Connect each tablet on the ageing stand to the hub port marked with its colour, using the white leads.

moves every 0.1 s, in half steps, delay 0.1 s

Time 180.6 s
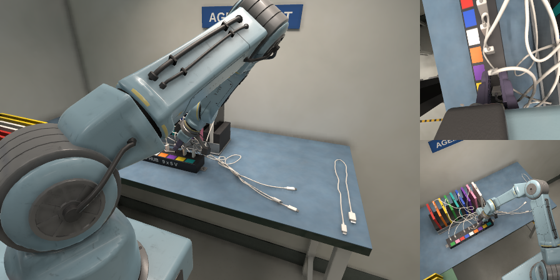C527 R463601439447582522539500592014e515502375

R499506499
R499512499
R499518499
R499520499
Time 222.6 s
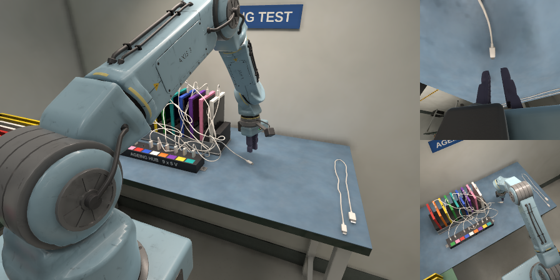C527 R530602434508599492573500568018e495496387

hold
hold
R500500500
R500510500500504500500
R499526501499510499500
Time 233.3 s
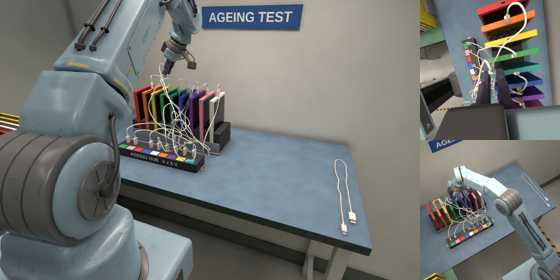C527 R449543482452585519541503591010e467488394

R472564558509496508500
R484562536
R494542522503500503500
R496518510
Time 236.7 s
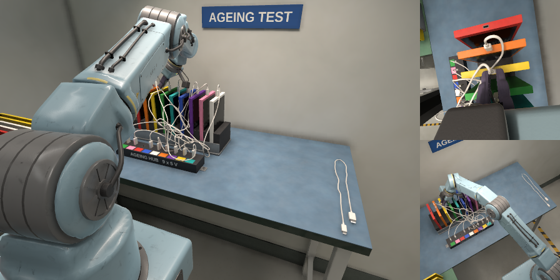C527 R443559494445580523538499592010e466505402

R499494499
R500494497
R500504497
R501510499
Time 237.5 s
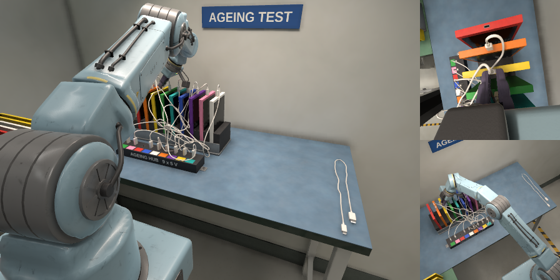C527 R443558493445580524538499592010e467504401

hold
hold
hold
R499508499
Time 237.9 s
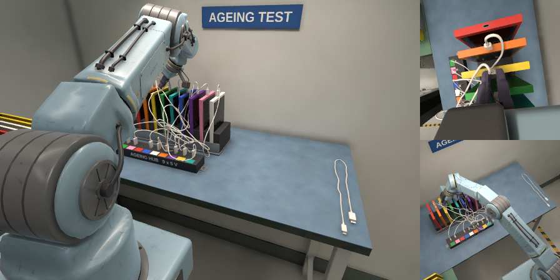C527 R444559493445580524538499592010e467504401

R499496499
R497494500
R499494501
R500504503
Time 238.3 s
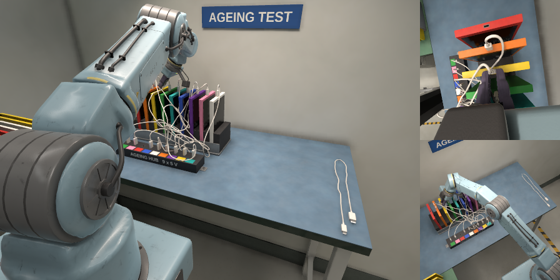C527 R443558493445581523538500592010e466505401

R501512501
R500518500
R500522500
R500522500
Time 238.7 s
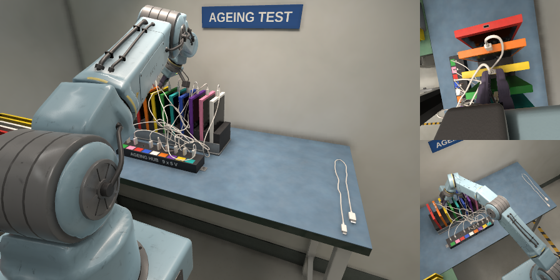C527 R443559493445580523538499592010e466505401

hold
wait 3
R499522501
R499526501
R499530501
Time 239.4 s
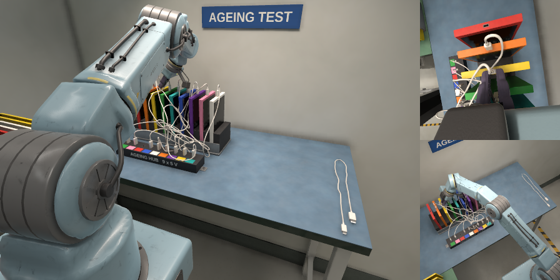C527 R444559493445580524538499592010e467505401

R500532500
R499530501
hold
hold
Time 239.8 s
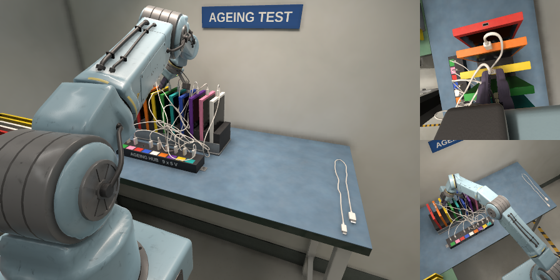C527 R444560493444580524538499592010e467505402

R499516501
R499506501
R499502501497500497500
R499500501499500499510
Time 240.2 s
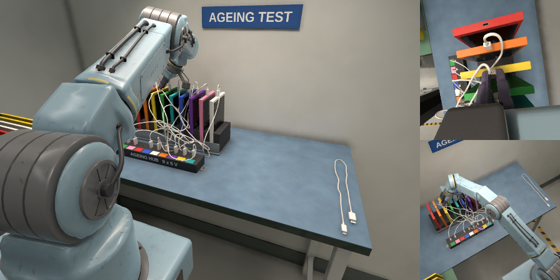C527 R443560493445581522538500592010e466506402

R500500500500500500508
hold
hold
R503496500
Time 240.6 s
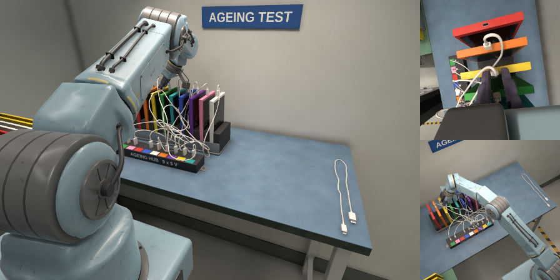C527 R444560493445581522538500592019e466506402

R515474492
R531446480500500500504
R549420461499502499500
R561414441493506496500
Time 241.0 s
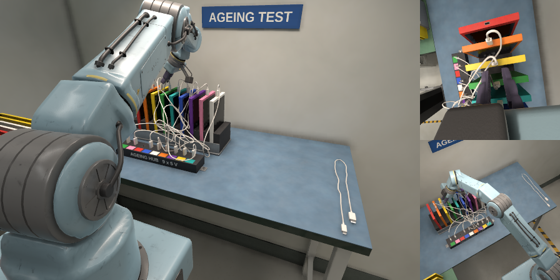C527 R450550489446581522539501592023e470497397

R575444419484512491500e518404441
R584482401475520489500
R587504390471524487500
R592508389471524485500
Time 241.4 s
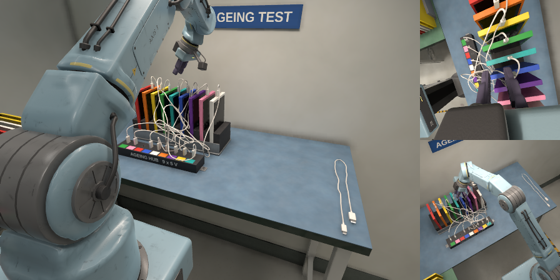C527 R467543469454588516551511585023e474477384

R593514390469524483500
R593518393468526485500
R596526398468526485500
R598532403468524485500
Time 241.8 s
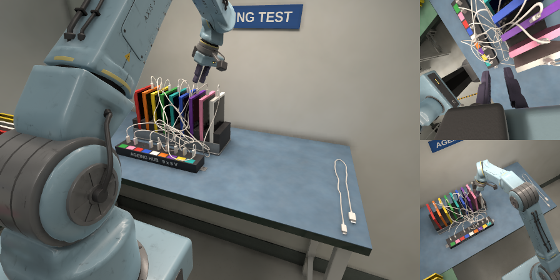C527 R487546446467594503568522570023e477468374

R603540407467524483500e514500494
R607544411468526482500e516510503
R606550415467526483500
R607552419468524485500
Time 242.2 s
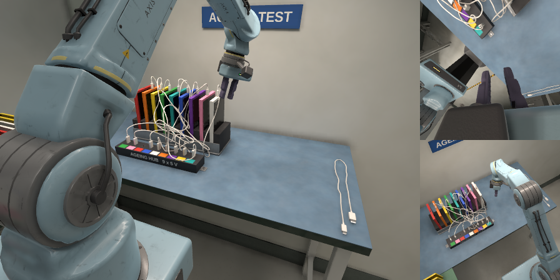C527 R509555427477596486582527550023e481469373

R609556423469524483500
R608558425469526483500
R605560430469524483500
R607562432468524485500
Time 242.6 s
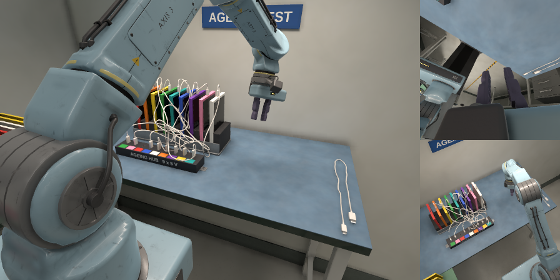C527 R533567411484593468593525527023e490479378

R605562433471524485500e551578530
R607562432471524485500
R605560433469524483500
R605560433469524483500
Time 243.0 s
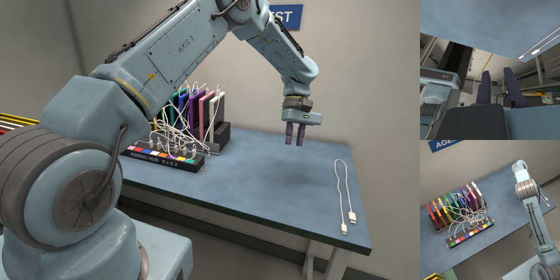C527 R556580396486586450598518504023e503497383

R605560433471524485500
R601558435472524486500
R585552444477520487500
R568542457480516490500
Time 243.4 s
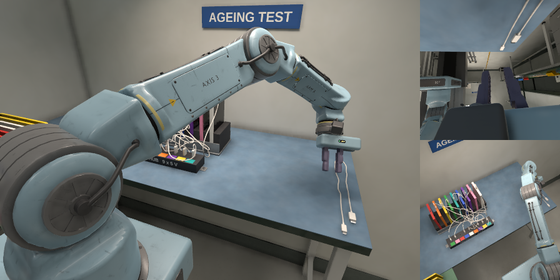C527 R577592382485576436599507484023e518522380

R557538463483514492500
R540548474488508495500
R520546486494504495500
R508526497
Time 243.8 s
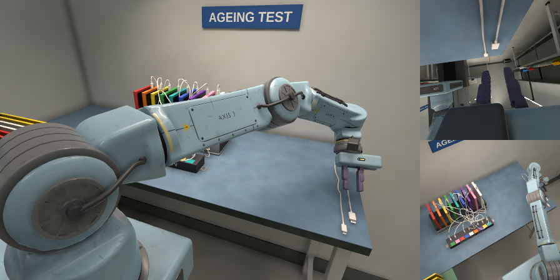C527 R586602377483570430597500476023e527543373

R504508498
hold
hold
R500508492496498502503
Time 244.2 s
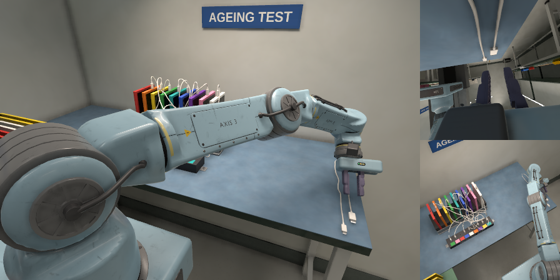C527 R586603376484570430597499476023e527544372

R498516482489496503500
R494526473485494505500
R493530469483494504500
R493534472485494502500
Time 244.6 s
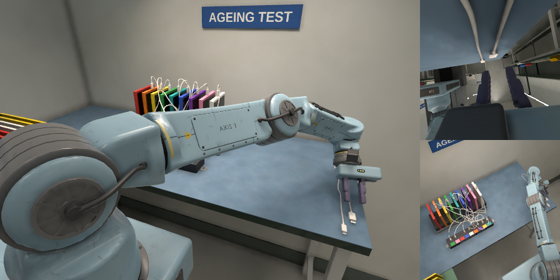C527 R585608371484562423598500480026e527548373

R497538479487496502500
R498532487
R498520496
hold
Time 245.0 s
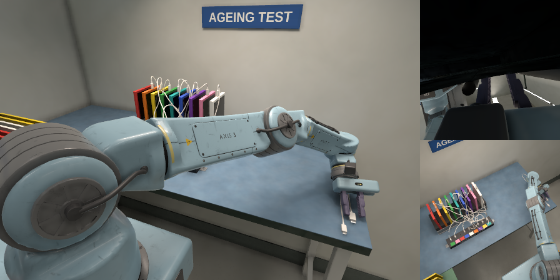C527 R585614368485557420598500482026e526555372

R500504500
R501502499500498500474
hold
R500502500500500500500
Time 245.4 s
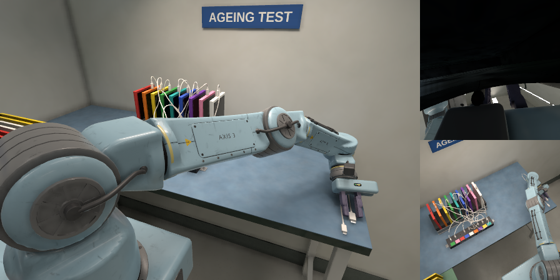C527 R585614368486557419598500483016e526555372

hold
hold
hold
hold
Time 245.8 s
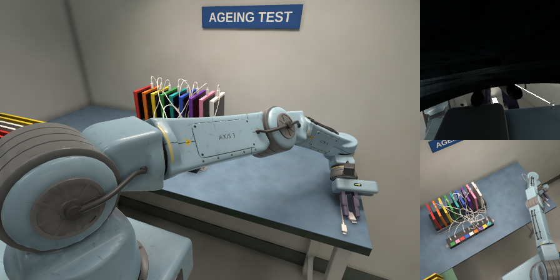C527 R585614368486557419598500482015e526555372

hold
R498474496
R493446493501498501500
R477438498507496504500
R463448502512492505500
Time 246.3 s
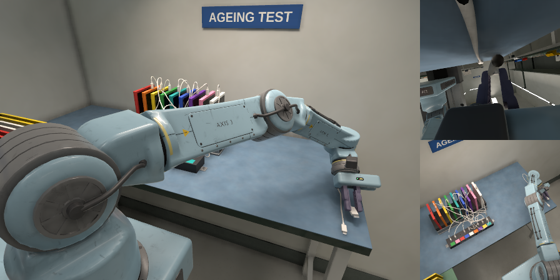C527 R582606367486559420599501484015e523540377

R456452504513490506500
R451454507515490508500e456400525
R436466512519488512500
R416472519525482514500
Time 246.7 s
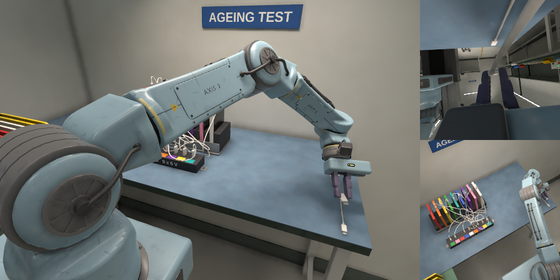C527 R571597369488567427599509493015e514517383

R401474524531478517500
R387472527536476519500
R376470531538474521500
R371468530538472521500
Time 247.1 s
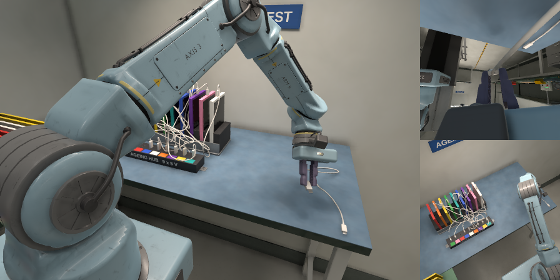C527 R547591375490582444597521515015e501490380

R369468533539472522500
R371468533539472522500e453408447
R369468536539472522500e457420446
R368472540538472523500e465432447
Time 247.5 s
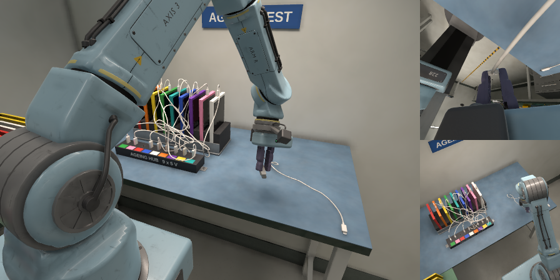C527 R519584382486594468586527542015e490469369

R369476544538474523500e473446452
R372482549537474522500
R373486555535476521500
R375492562535476521500
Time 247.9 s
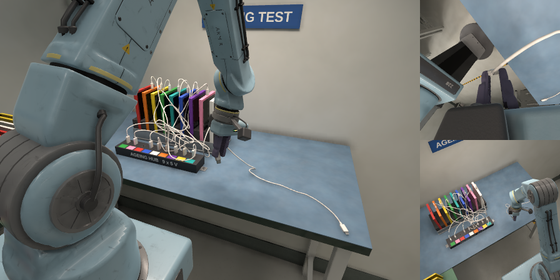C527 R490579392476596490571525566015e484460360

R376498569534476519500
R382506574532480518500
R387514581528482517500
R392522588526482516500
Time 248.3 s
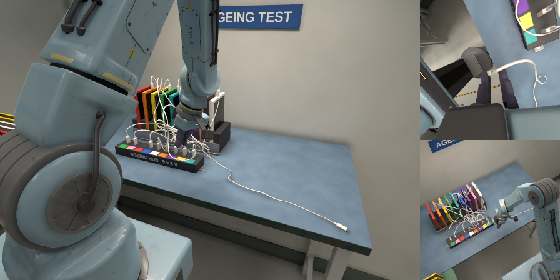C527 R464580407464593507556516581015e485462363

R396530595524484516500e509556562
R403534596521486513500e502564569
R405536597519486512500e500570572
R406538599520488510500e497578572
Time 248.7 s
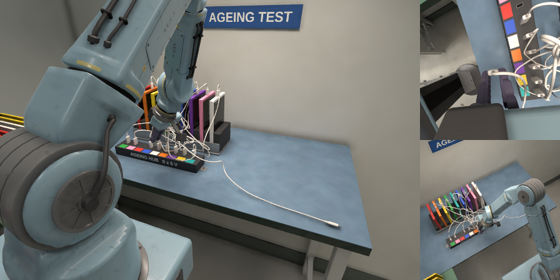C527 R442586427454587516545507589015e485475377

R419542599519490512500e491582570
R445548601515492508500e487584566
R474548592509494505500e485578556
R495538565
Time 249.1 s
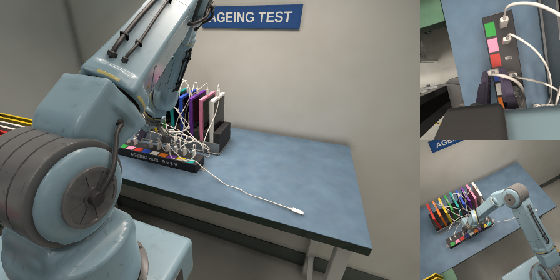C527 R429595448448583521538500592015e482491390

R505526539
R507514519
hold
hold
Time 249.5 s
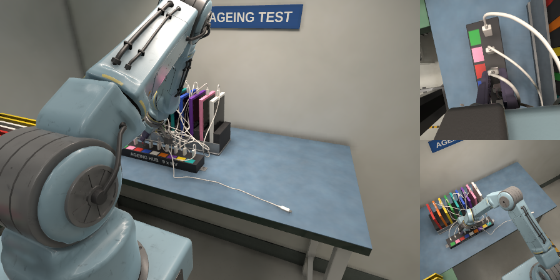C527 R430599453447582522538500592015e481495393

R500506500
R497512500501500501500
R497514500
R500514500
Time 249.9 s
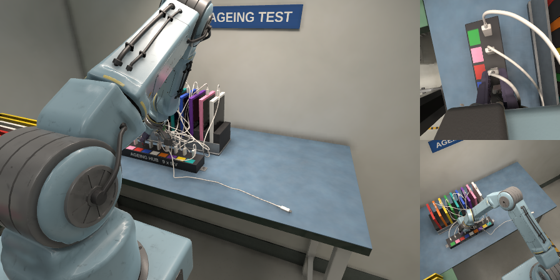C527 R430601453447582523538499592015e482497394

R500512500
R500512500
R501514499
R501516499
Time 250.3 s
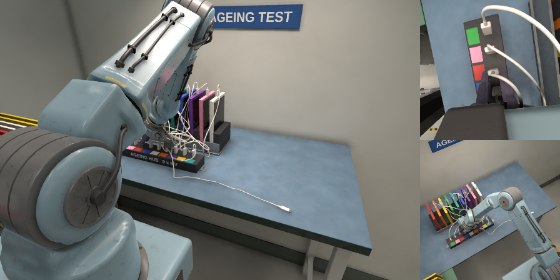C527 R429602453447581523538499592014e483499394

R500518500
hold
hold
R501516501
R501522501
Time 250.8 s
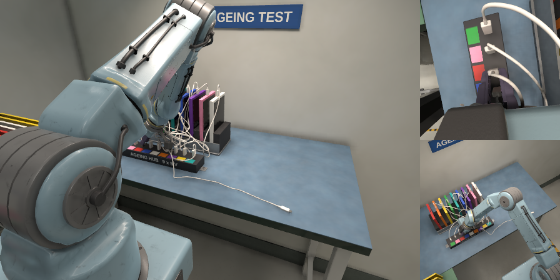C527 R429602453447581523538499592014e483500395

R501526501
R500528500
hold
hold
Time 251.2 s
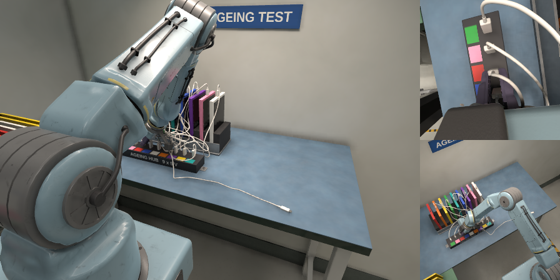C527 R429604453446581523538499592014e483501395

hold
R501514499
R501506499
R501502499
R500500500499500499510
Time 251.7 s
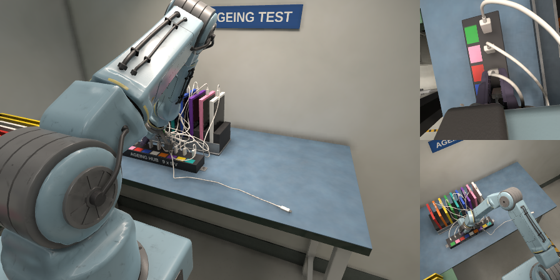C527 R429604453447581523538499592014e483500395

R501500499497500500508
hold
R501500501
R503496500
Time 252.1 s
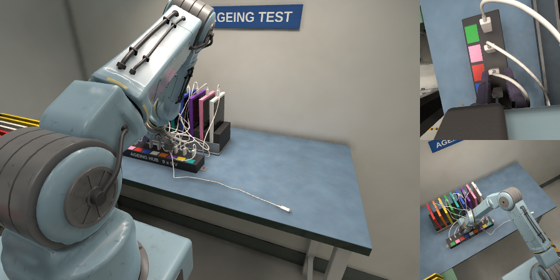C527 R430604452447582522539500592023e483500395

R515474492
R529446480
R537422453
R538412424498500496495
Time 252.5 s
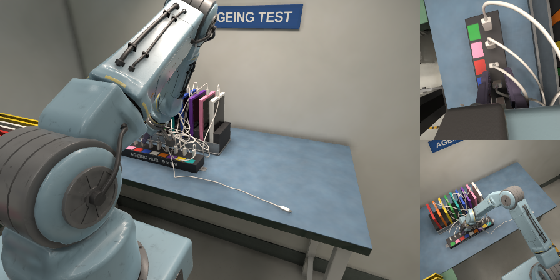C527 R434596449447582522539500592023e486490388

R547430400492502485500
R555450385486504474500
R564468378481504467500
R570476377480504463500
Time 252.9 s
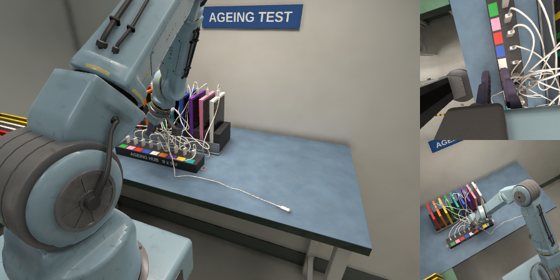C527 R445582427459590518541501591018e480468372

R583484384477504460500e410430451
R596492390475504456500
R607502408475504453500
R613512424475504453500
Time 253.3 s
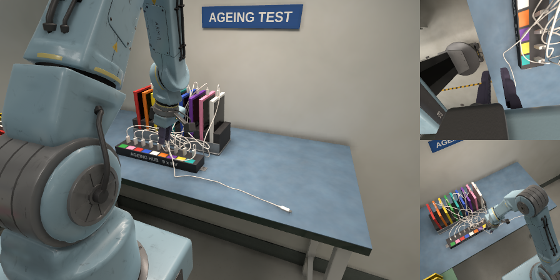C527 R463579403488599503544503590018e463456364

R623520438473504452500
R632526446473504452500
R639530456473504449500
R641534463473504449500
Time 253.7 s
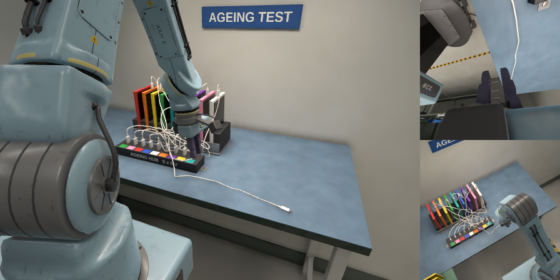C527 R490584390521597485549503587018e453463375

R638534468475504450500e448610603
R636532471475504453500e462624600
R626530473476504455500e475634591
R622530475478502456500e483646582
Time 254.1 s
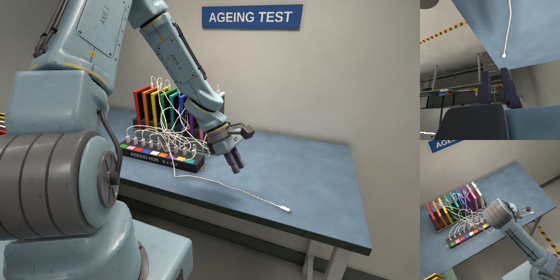C527 R519591383550580466553502585018e446488395

R591534482483500466500e489634563
R555542490489500479500
R525534496495500490500
hold
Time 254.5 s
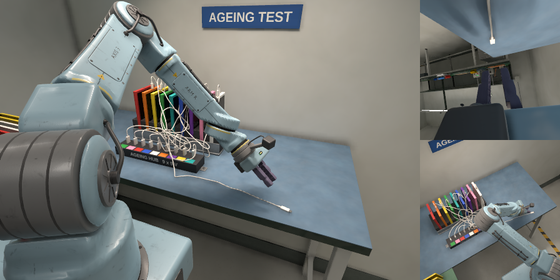C527 R536599379564564458555500584018e446509404

R501504501500498497500
hold
hold
R508510497500502500500
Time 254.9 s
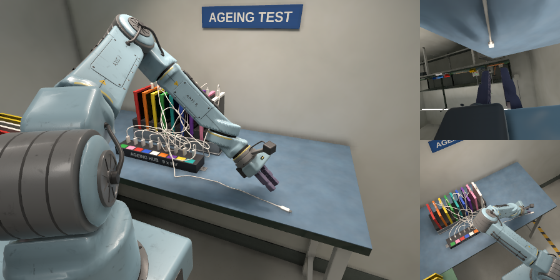C527 R536600379566563458554500584018e445511405

R516522491500504500500
R526532486500506500500
R530538481500506500500
R529544483500506500500
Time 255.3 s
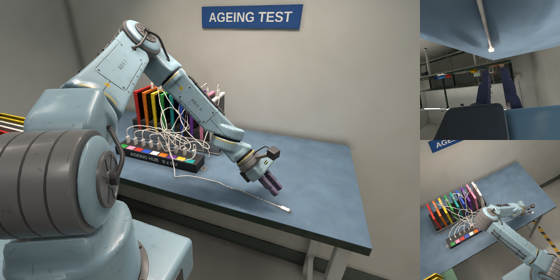C527 R540605377564563456557500582018e452517407

R522546485
R512536492500502500500
R504522498
R500510500
